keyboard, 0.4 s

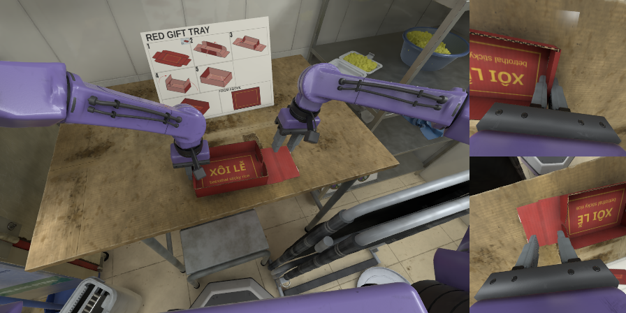R 141 486 391, -19 98 -4, -96 -19 -20, 39. L -123 548 335, -7 100 -1, -98 -7 -20, 11. Base. Head -6 54. Camera 575, 0 81 59, 100 0 0

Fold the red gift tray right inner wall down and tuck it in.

R> d79 f28 w16 k2 j11 z7 L> x10
